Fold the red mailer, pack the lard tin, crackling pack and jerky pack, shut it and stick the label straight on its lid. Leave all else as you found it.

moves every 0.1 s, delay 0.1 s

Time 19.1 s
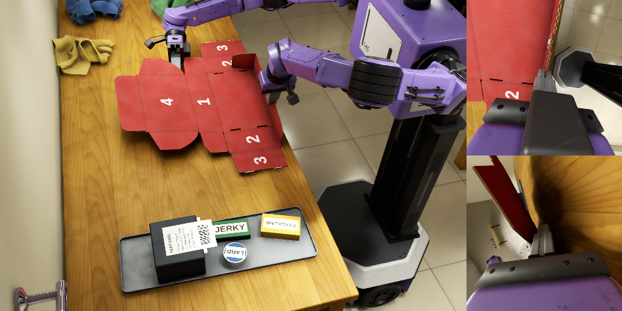C547 R456743560507535406495594534000e533706625 L527742532492595530597501523003e569656446

R529493510487494477500 L499514506488501495500
R536487510493494477500 L501510504491501497500
R542484510498496478500e521502542 L502506502494500500500
R545486509501497481500 L505504502495500507500e502488513
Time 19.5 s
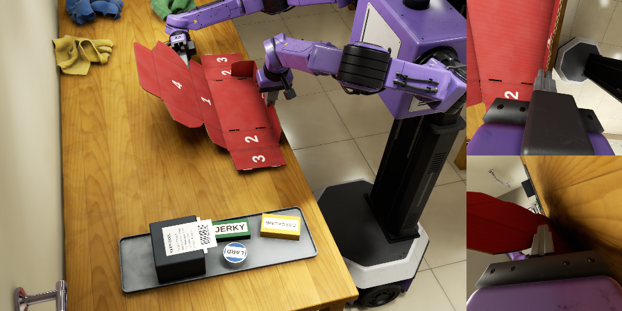C547 R464741563518519404517596522000e534710625 L527745534494598519597501523003e565654456

R547491509 L509503502493499520500e511470524
R546498508502499494500 L514504503492499531500e521453543
R545506508504500499500 L517505503492499538500e528447562
R542512507507502504500 L517507503492500537500e528456572
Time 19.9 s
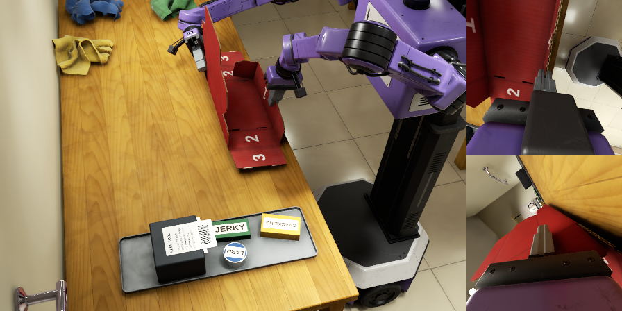C547 R479739566522519404529592525000e545709644 L530746535467594511593530522003e570642467

R535517505510502509500 L515508502492500533500e521473571
R528518502511502511500 L512508502493500527500e512489559
R520515499511500511500 L508506501495500519500e504500539
R513512498509500508500 L504504501498500511500e499505521
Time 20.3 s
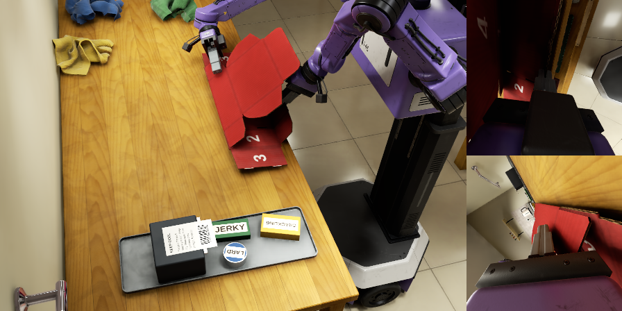C547 R489743568517530406521592533000e553705653 L535748535438578504578560518003e575636486

R509509497506499505500 L501502501499499505500e497504509
hold
hold
R504503498
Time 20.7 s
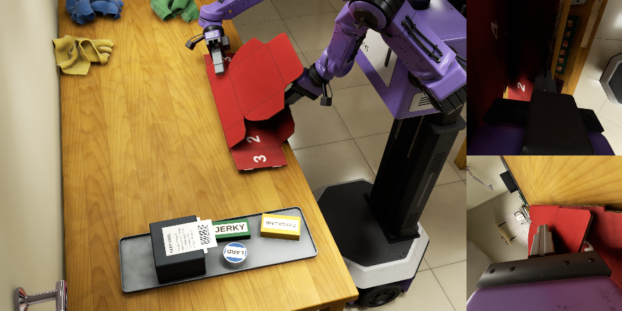C547 R490745568515535408517591538000e555704655 L536748535435576504575564516003e574636488

R502500498499499498500
R497496498496499495500 L496500500501498496500
R490490499491498490500 L492498499502498487500
R478486498487498487500 L488496497504498476500
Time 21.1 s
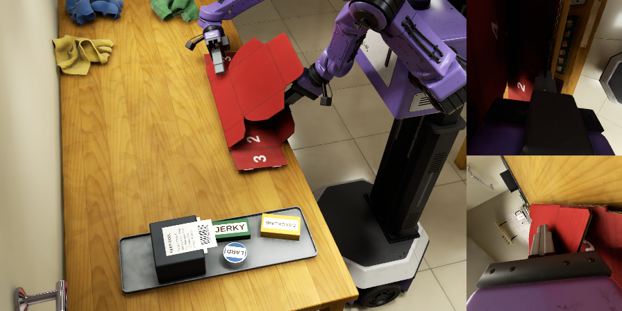C547 R489743568517532407520591535000e554705653 L535748535438578505578560517003e574636485

R464483496487497488500 L484495496506498467500e490512445
R455486493489498493500 L480494496509498460500e479531433
R450492490493500500500 L477496496511498454500e469555431
R453501496498502508500 L480497496512498456500e470561444
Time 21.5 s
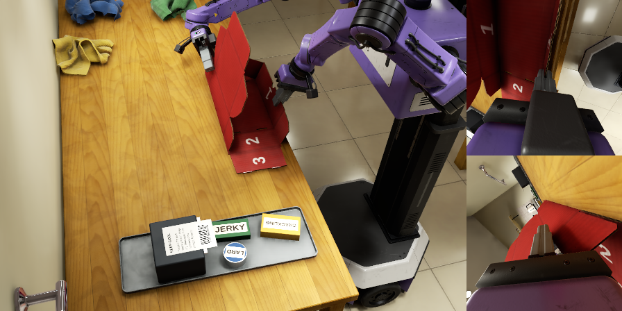C547 R478739566521518404528593524000e544709642 L530746534471595509594526521003e569643467

R461510512505502518500 L486499497510500468500e480547464
R470516528510502526500
R478518538513502531500 L498501501
R483517537513502528500
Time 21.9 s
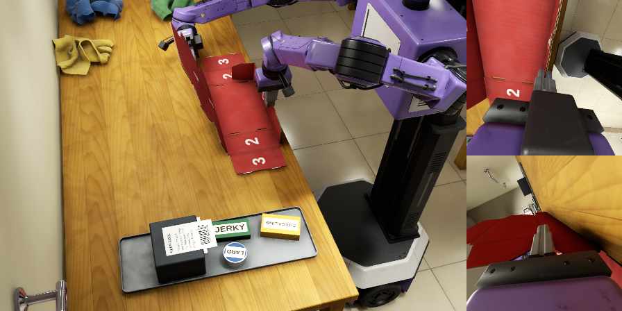C547 R467741569516526405511595528000e540709636 L527746533497599515598499522003e565653459

R488514527509501519500 L500501502503499499500
hold
R497503505
hold
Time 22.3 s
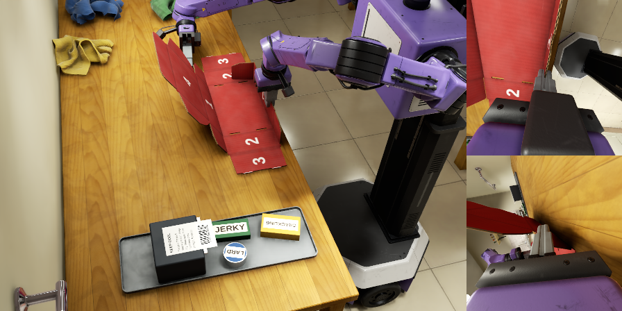C547 R464746577508537407492593537000e541708638 L527746533498599516597499522003e565654459

hold
hold
R502513505511502504500
R506524509522504507500
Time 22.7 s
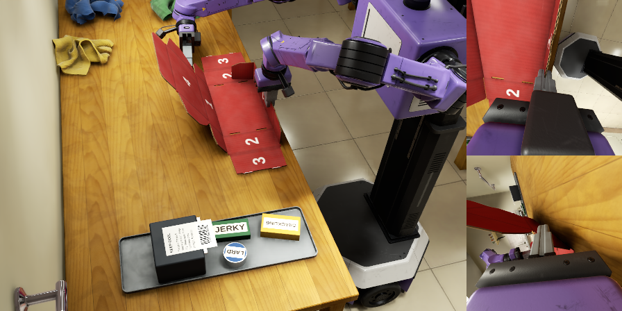C547 R464746578507539408491592539000e541707639 L527745533498599516597499522003e565654459

R523521512529505509500
R541510511530505510500
R552498503533507514500
R557494492536508518500
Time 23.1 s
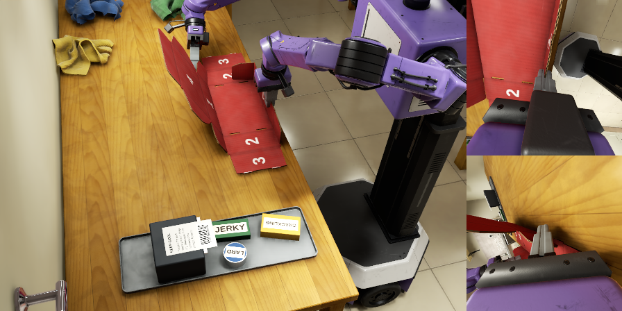C547 R472750582496566425485573566000e551699653 L527746533498599515597499522003e564654459

R551494477538510524500
R541493464537510529500e516488512
R528496452536508529500
R512497446535506528500
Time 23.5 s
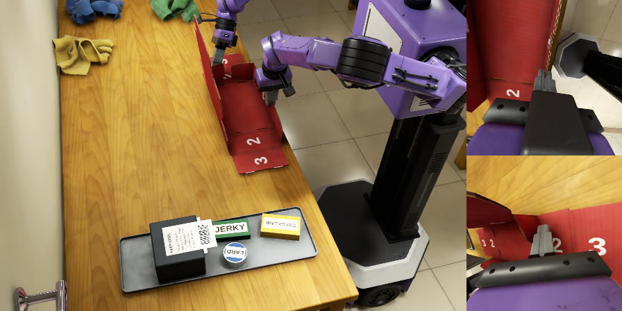C547 R487749576473585455479540589000e560693660 L527746534498599515597498524003e565654459

R494501445530504523500
R481506449524503518500
R481507462516501511500
R488503479508501505500e478508473
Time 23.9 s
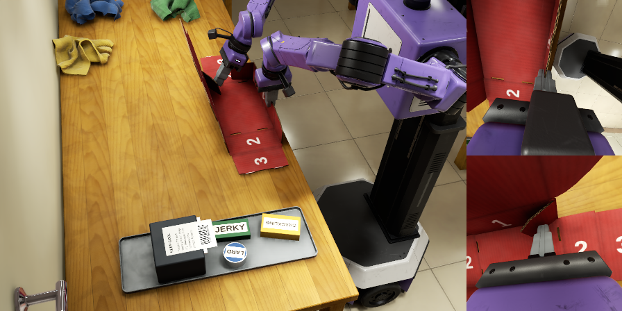C547 R486750560451586483477506597000e546695649 L527745534498599516597498524003e565654459

R507480500498501499500
R524455517489501494500
R531447532481501490500 L499502500501501500500
R529454544475501486500
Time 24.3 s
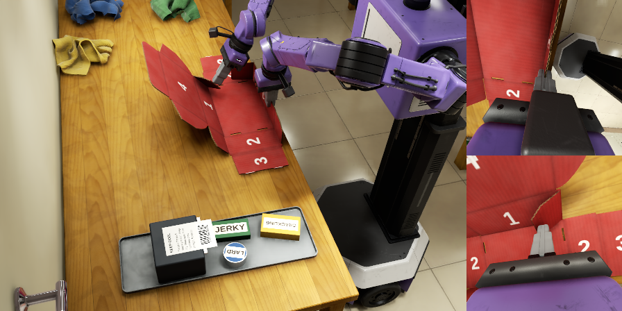C547 R488744560452586482478508597000e543695646 L527745533498599516597498524003e565654459

R520470560467502481500
R511481574460503477500
R500490584455504476500 L499501500501501500500
R491495589452505476500
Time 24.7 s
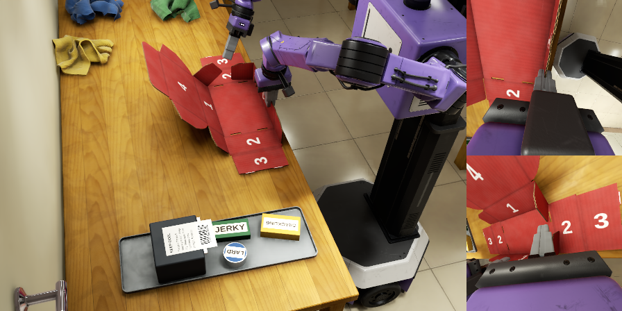C547 R495735581473582450488549586000e571688666 L527746534498599516597498523003e564654459

R485506588451506477500
R481519586453506478500
R481534579458505481500
R483544569465504485500 L499501499
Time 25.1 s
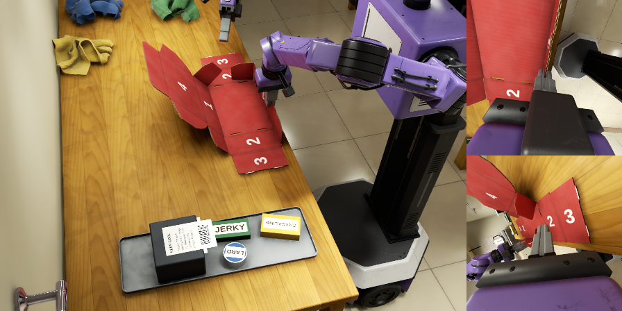C547 R491738605488558419508582557000e578687669 L527746533498599516597498523003e565654459

R489537545476503491500 L499496497506501501500
R495524520 L500490494512500502500
R499512500494502498500 L502484491517500503500
R502505488 L503481489518500504500
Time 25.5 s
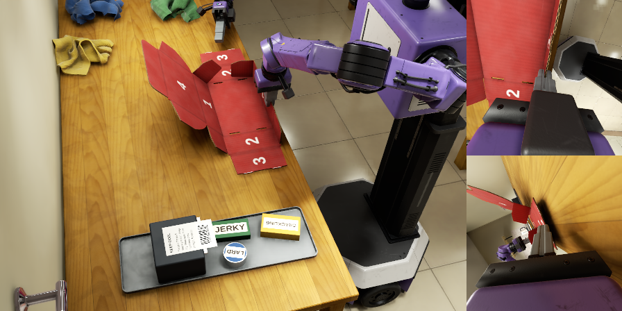C547 R487749619490536407519592534000e569693665 L527743532496597524597498522003e567654453

R505504473 L503486491514500503500
R507503457 L501492495
R509503444
R510501438501500500500
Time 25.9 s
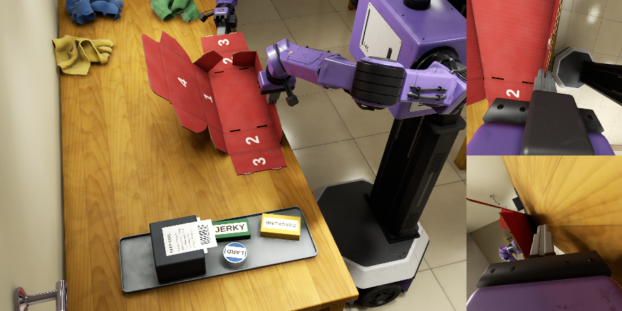C547 R489750610490535407520592533000e569693665 L528740530493594534598499522003e570655445

R510495443502499503500 L500505502497500498500
R508488452505499506500 L499511506491500497500
R504484461508498511500 L498517509486500496500e484497536
R501483467511498515500 L498518511484499496500e483498542
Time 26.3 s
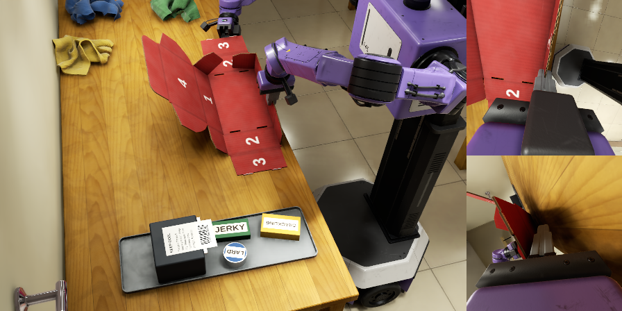C547 R492748592489539409515592537000e571691666 L527742531496596526597498522003e568654451

R499486468514497518500 L498513511489500498500e488500531
R499490466515497520500
R499494466514498519500
R501497467511498516500 L500501502
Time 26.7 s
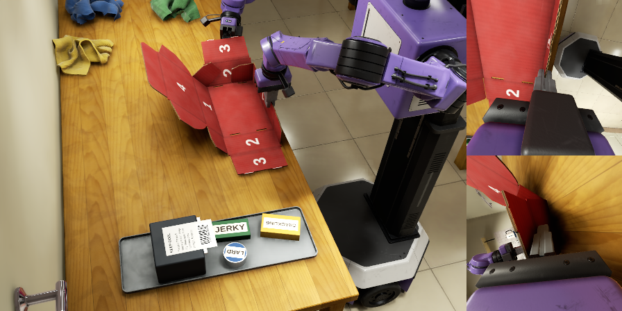C547 R492744584484548414498587549000e572690666 L527746533498599515597499523003e565654459

R500496477507499511500
R498491490504500507533
R497487499
R498485501501500502540
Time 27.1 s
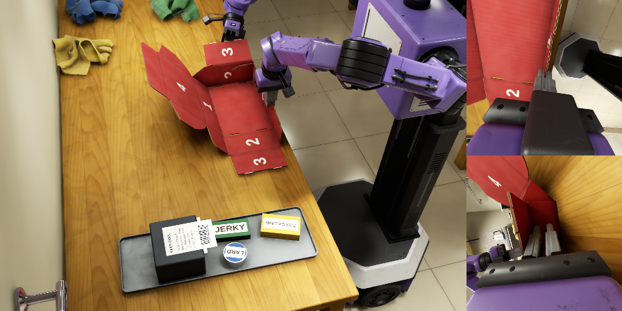C547 R492742577480553418488582556033e571690666 L527745533497599516597499523003e565654459

R499485496503500501534
R502485487506500502536
R505489479513500503500
R507492472520499504500
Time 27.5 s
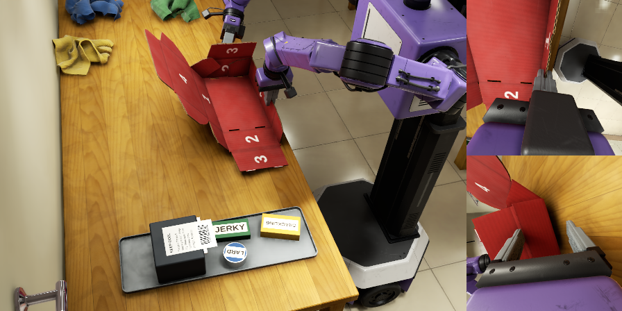C547 R492739578478557421487579560084e572689667 L526744533494598520597501525004e566653456

R508495471524498505500e480501492 Le494506508
R508497472525497505490
R502502486522500505500
R499504496517500504480
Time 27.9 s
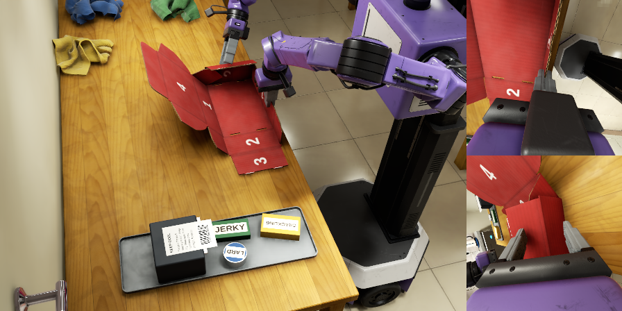C547 R494737570475574438482559578073e566689664 L527745533497599516597499524003e565653459

R498504498
hold
hold
R498503500502501500500
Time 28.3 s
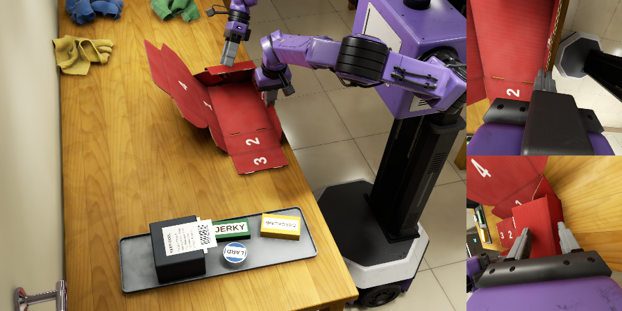C547 R494738569474578444480553583054e564689663 L527746533497599514597499524003e565653460

hold
hold
hold
hold
L501501500504502499538
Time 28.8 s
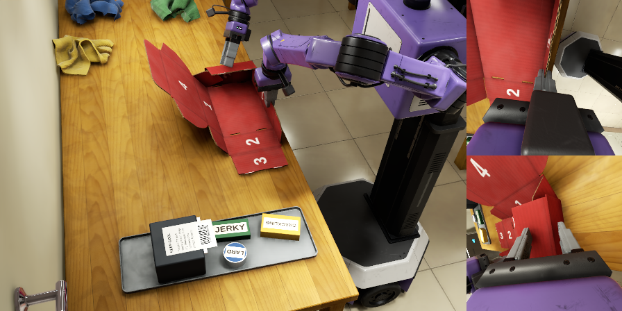C547 R494738569473579444480552583054e564689663 L527746533497599514597499524003e564653460

hold
hold
hold
L502491497501502500500
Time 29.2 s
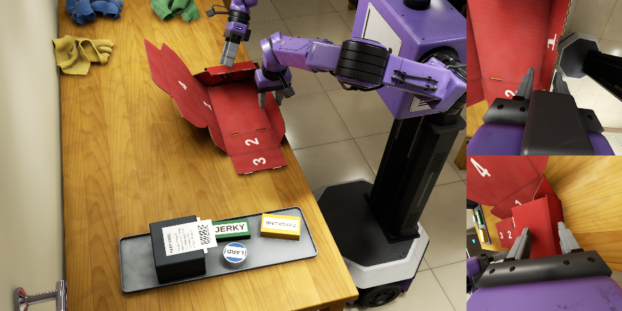C547 R494738569473579445480552583054e564689663 L527746533498599517597498522041e564654459

L508472491501506502500
L514461483501516505500
L519466475502533511500e525494454
L522478468503549516500e526510441
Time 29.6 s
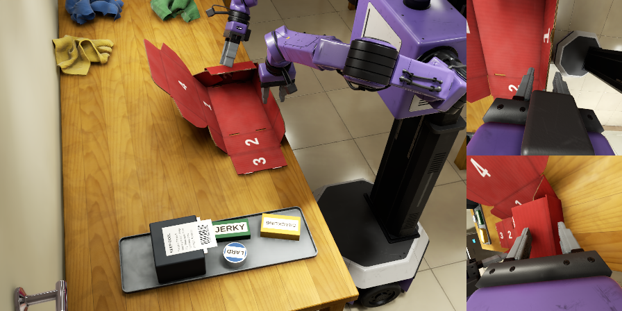C547 R494738569473579444480552583054e564689663 L530738530497598518599501513041e568651455

L522489464504559520500e529524433
L522497463504563521460e532534433
L522505464505564522500
L521518466504565522500
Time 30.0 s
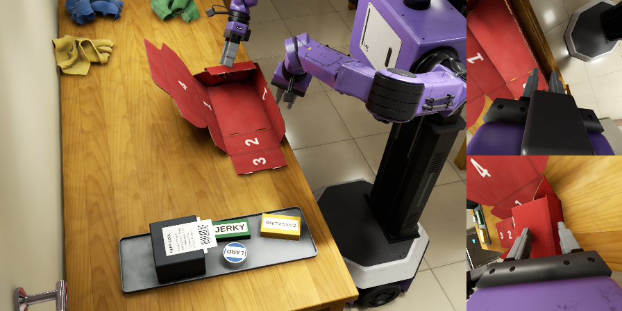C547 R494738569473579444480552583054e564689663 L538734518489595528582525448000e579659431

L520535468504565522500
L509540473502556518500
L487532479496538511500e503529489
L465516488490520506500e480507513
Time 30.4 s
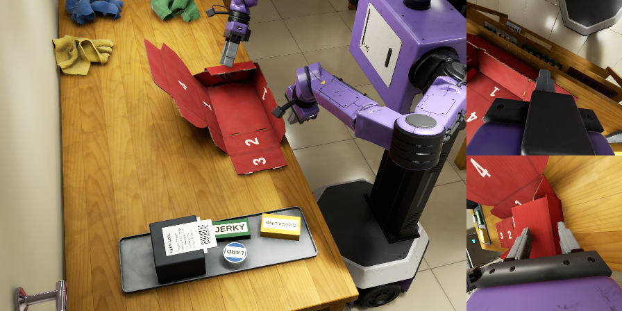C547 R494738569473579445481552583054e564689663 L541744509490592537531538413000e588674419

L451501498484507504500e465489530
L448493510481500504500
L451490524478498505500
R499503502 L461491537478498506500
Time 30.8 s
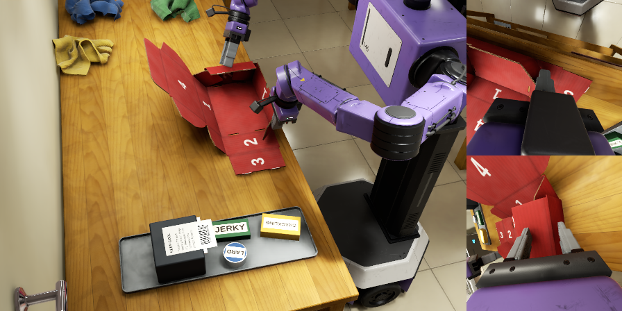C547 R494738569473579445481552583054e564689663 L526744510489597520525522406000e575669430

L474495548479498506500
L491499554482499507500e467478577
L508504554486499509500e477482569
L518507545490499509500e486487554
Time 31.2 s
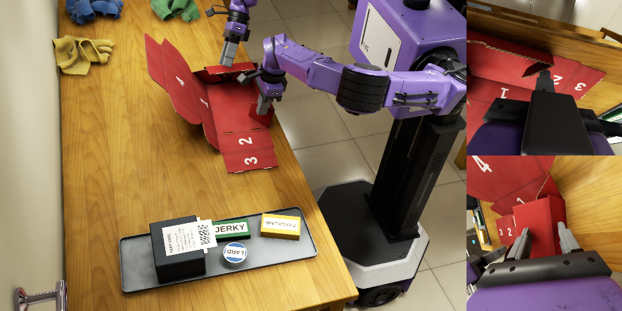C547 R493738570473579445481552583054e564689663 L521744525482598499525503403000e563661454

L516506529e493491534
L504495510503500502500
L484474491514501498500
L470463474524501497500
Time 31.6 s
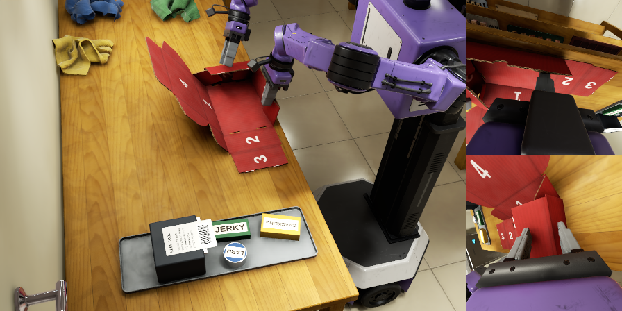C547 R494738570473579444481552583054e564689663 L523743532478598498525504403000e562659459

R499503500501500500500 L465468458530500500500e530529416
L468484443533499505500
L474499430534498510500
L477508423535498513500
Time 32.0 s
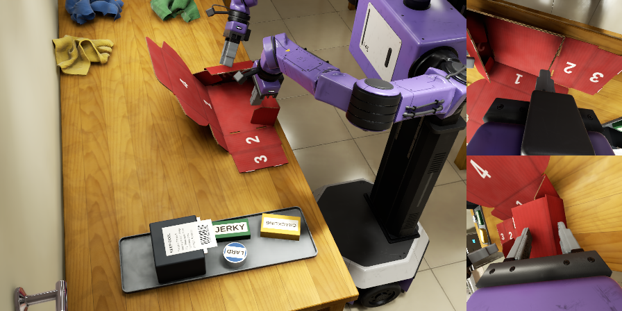C547 R494738570473579444480552583054e564689663 L513735517475592530524536410000e574670432

L477514422535497514500
L470520427535498513500
L459526435534500509500e537561477
L446529448530502506500
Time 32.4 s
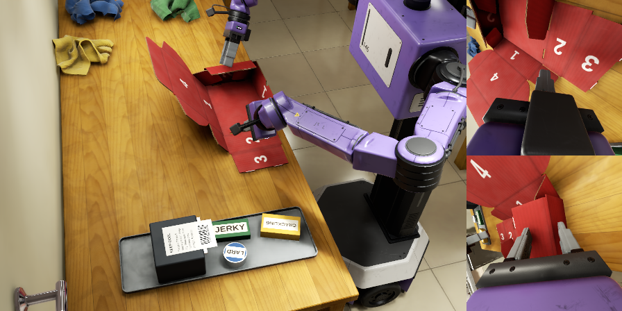C547 R494738570473579445480552583054e564689663 L505740494464570561519570431000e593688414

L435527464524502505500
L438525487517501504500
L454526515510501503500
L481523533501500501500
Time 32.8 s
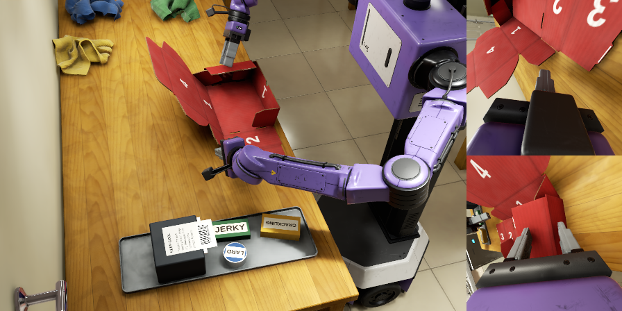C547 R494738570473579445480552583054e564689663 L489747486463555575515583447000e589699418

L511514536489499499500
L533502534477497498500e499457493
L545492531467494499500
L545489534461492502500
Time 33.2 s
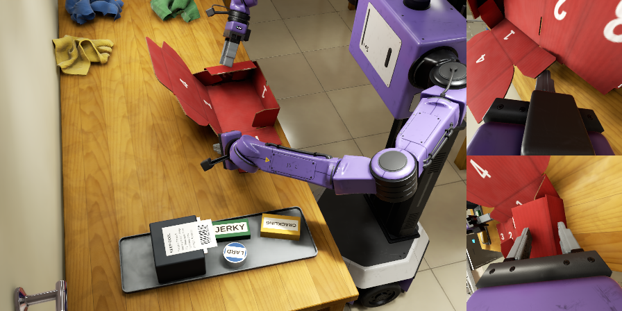C547 R494738569473579445480552583054e564689663 L491752496463564567517576437000e583698422

L537491537458490505500e472415532
L527495539457489509500e461427553
L510498542456490510500e451442578
L493499546455493510500e447455603
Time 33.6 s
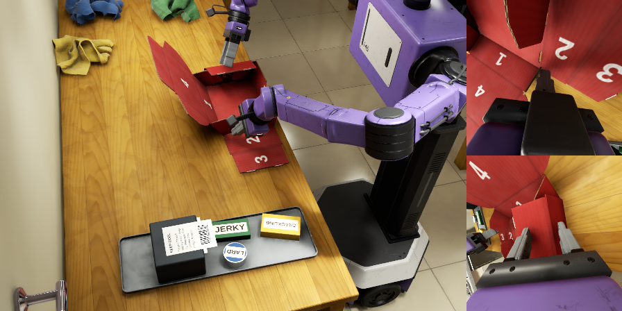C547 R494738569473579445480552583054e564689663 L503750510455586525523538411000e572670433

L475502546460496508500e452475608
L463507540467498505500e463496599
L467506529478499503500e477507570
L480503517e488507541
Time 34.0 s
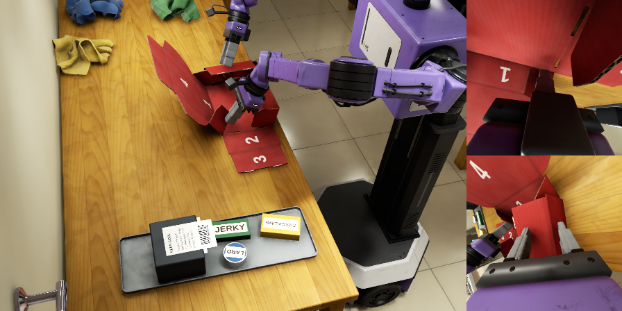C547 R494738570473579444480552583054e564689663 L495751521450586493525507403000e561664457

L501483510496498500500e500491516
L520461508501494499540e509473503
L529448505507478496540e514463501
L531448501514460492540e516462504
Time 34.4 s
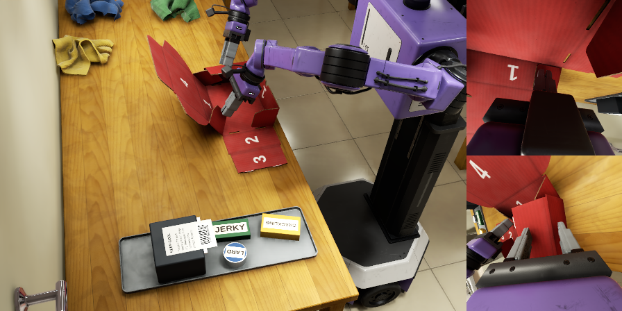C547 R494738570473579445480552583054e564689663 L497743525451586486532502405034e560660466

L527459494519445489540e514469506
L522470489522437487540e512477503
L516481484523433487522e509485497
L511490480524432487500e506492490
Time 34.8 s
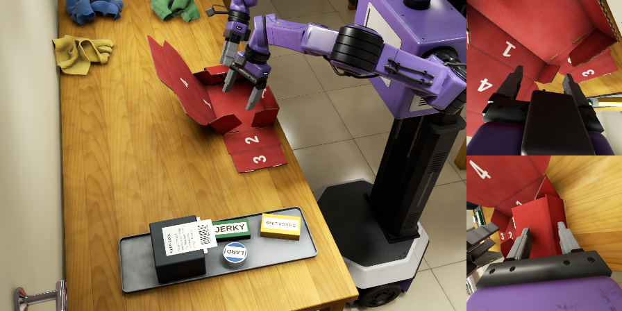C547 R494738570473579445480552583054e564689663 L504733523469593482576512436094e563652467

L508499477524431486500e505497483
L507505475524433486500e505501476
L505506479518448489500
L503504487511469494500
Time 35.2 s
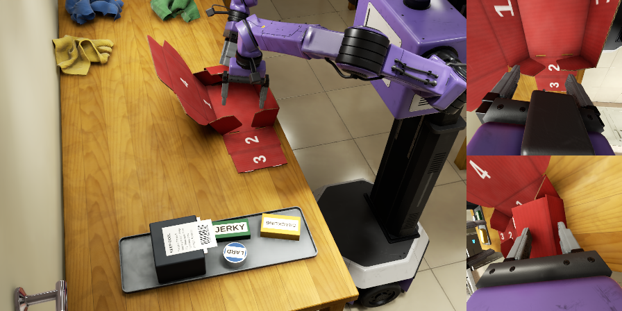C547 R494738570473579445480552583054e564689663 L507733515494600495599506513094e566651461

L501502494505486497500
hold
hold
hold
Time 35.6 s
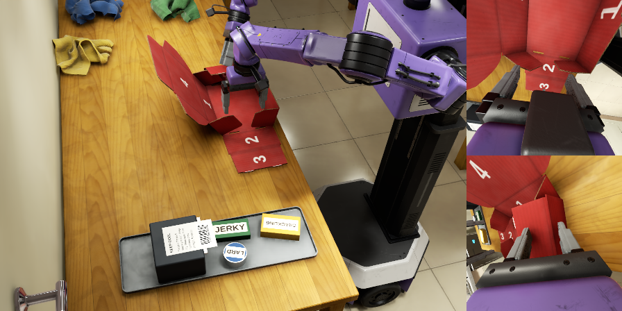C547 R494738570473579445480552583054e564689663 L507733514497600499597503525094e566651459

L500507503500500501500
L500513506499499503500
L500518506
L500518504
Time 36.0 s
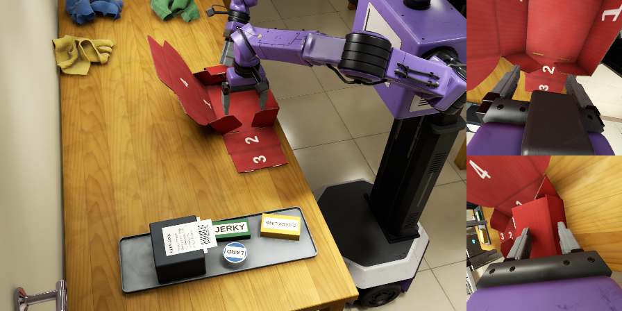C547 R494738570473579445480552583054e564689663 L507735515496600499597504526094e566651460

L501515502
L503511502500500502500
L505511501
L506511501500501500489
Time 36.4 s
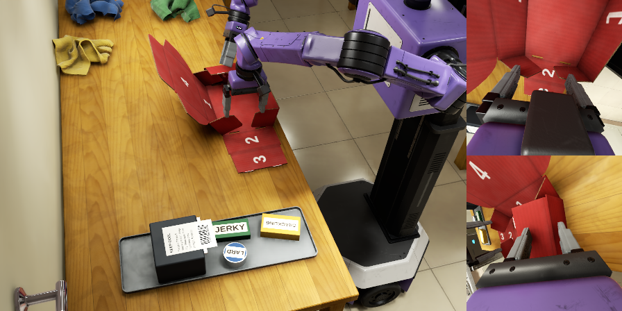C547 R494738570472579445480552583053e564689663 L507738516493600498596508526093e565651461

L507513502
R499503500502500500500 L509514502500501497475
R496506502509498501500 L508515502501500494500
R493510503517496503497 L506514501502500492479
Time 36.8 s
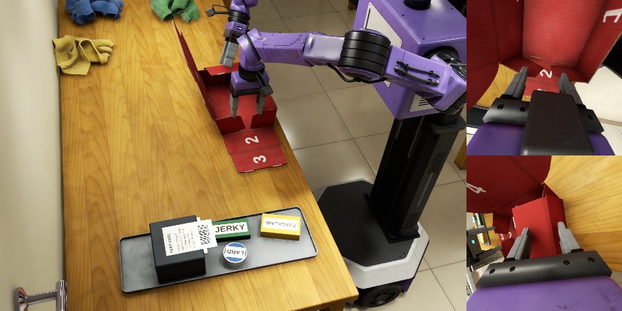C547 R494738570472580446480550584054e563689663 L509740516494600498596506526065e565651461

R492513503521496504500 L505514501
R492514503522498505494
R493516503520500507500 L501509500501500497500
R493518503519502509495
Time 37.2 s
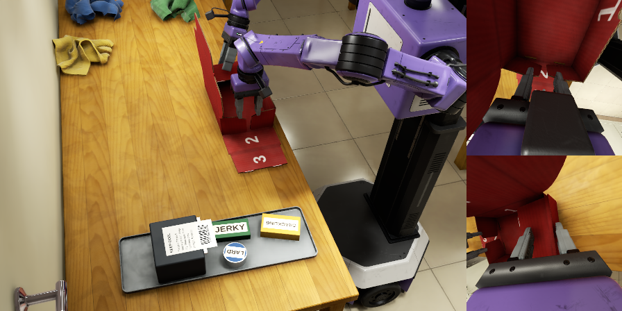C547 R493742570470588463475530592045e557689659 L511741517499600500597501526043e564653461

R493521504518502511500
R491525505518502513500e487509490
R491528505518501514503
R491526504518501514510
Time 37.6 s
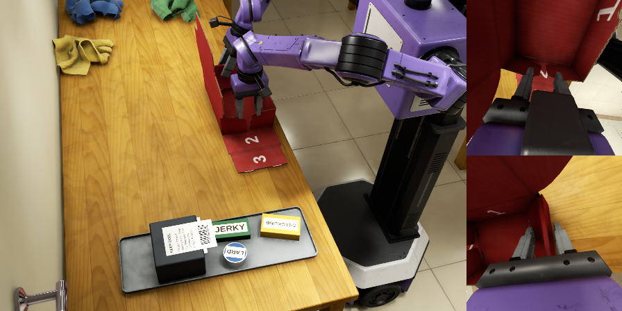C547 R491747571459589478474511596040e554689657 L511741517500600500596500526043e564653461

R493520503514501510500
hold
R497505502
R497501503501500501460
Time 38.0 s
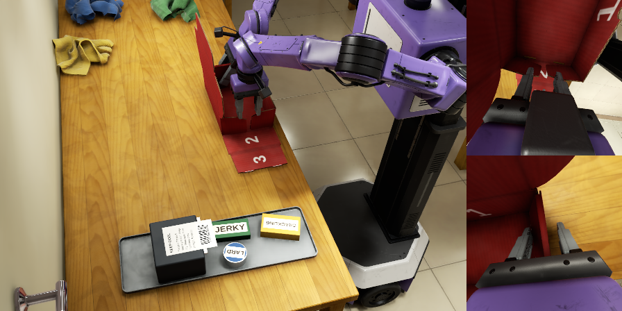C547 R490752572450586491474495596050e550692653 L511741517500600500596500526043e564653461

R497500502501500500460
R497499503501500500460
hold
hold
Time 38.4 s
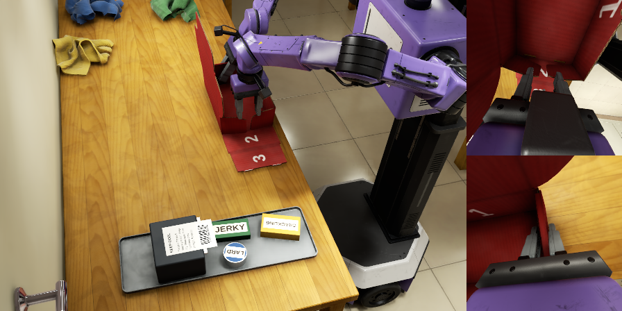C547 R490751572451586488474499597018e551692654 L511741517500600500597500526044e564654461

hold
R498503501
hold
hold
